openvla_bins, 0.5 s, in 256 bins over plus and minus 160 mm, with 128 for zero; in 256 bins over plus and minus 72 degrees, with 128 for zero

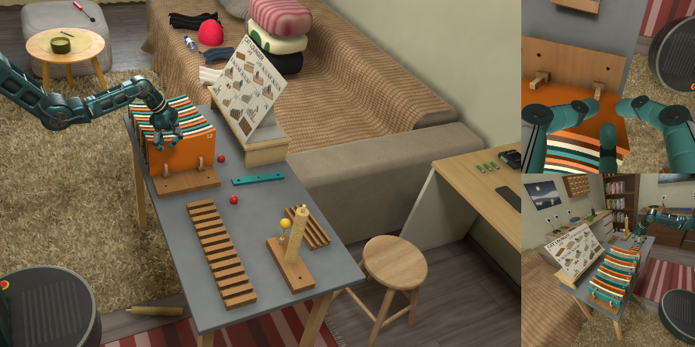R -338 -101 1606, -12 74 67, -99 -3 -14, 22, tips 0 -20 151, 16 9 150, -17 10 150. Base. Camera 2014, 11 -74 -66

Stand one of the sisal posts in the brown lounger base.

128 128 128 116 200 193 52 128 125 130 132 131 131 125 130 131 128 128 128
